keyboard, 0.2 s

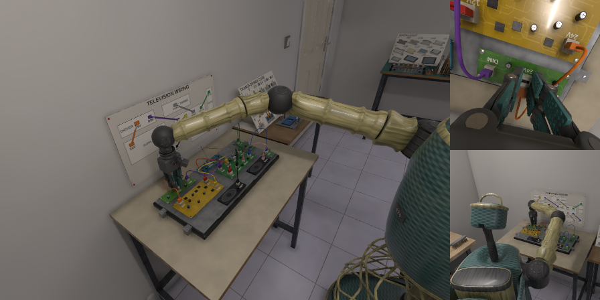R -256 647 735, 0 100 1, -61 1 -80, 18. Base. Camera 718, -4 55 83, 100 7 0

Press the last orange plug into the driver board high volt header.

> d3 r2 s3 x4
